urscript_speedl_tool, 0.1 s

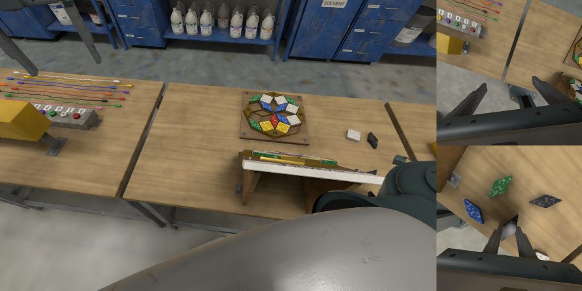R 577 684 194, 0 100 0, 91 0 41, 36. L -359 265 403, 0 100 0, 94 0 34, 128. Base. Head -20 57. Camera 734, 0 84 54, 100 0 0

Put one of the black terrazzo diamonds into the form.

speedl(in_tool([0.166, 0.027, -0.057, 0.00, 0.01, 0.63]), a=5) # right
rq_move(254) # right
speedl(in_tool([0.000, 0.000, 0.000, 0.00, 0.00, 0.00]), a=5) # left
rq_move(0) # left
set_base([0.000, 0.000, 0.00])
set_head([0.00, 0.00])
